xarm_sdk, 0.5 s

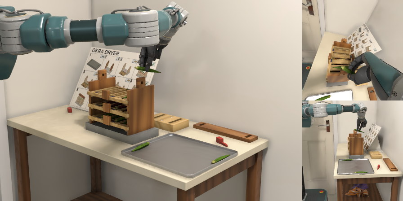R 543 -206 1049, -23 11 -97, 45 89 -1, 10, tips 15 33 125, 24 58 126, 6 58 126, -10 41 57, -22 41 52. Base. Camera -656 -1294 1342, 72 64 -25, 66 -75 0
arm.set_servo_cartesian([542.9, -206.2, 1049.0, -179.6, -14.8, 153.3])
arm.set_gripper_position(91)
arm.move_thumb(14.6, 32.8, 125.1)
arm.move_index(24.2, 57.9, 125.9)
arm.move_middle(6.4, 58.1, 125.5)
arm.move_ring(-9.7, 41.4, 57.4)
arm.move_little(-21.6, 41.0, 52.2)
base.move(0.0, 0.0, 0.0)

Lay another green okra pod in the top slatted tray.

arm.set_servo_cartesian([526.0, -110.8, 973.0, -179.6, -17.2, 177.5])
arm.set_gripper_position(0)
arm.move_thumb(15.7, 42.3, 122.5)
arm.move_index(23.4, 54.1, 124.6)
arm.move_middle(6.1, 54.8, 123.9)
arm.move_ring(-9.7, 41.5, 57.2)
arm.move_little(-20.9, 40.2, 52.9)
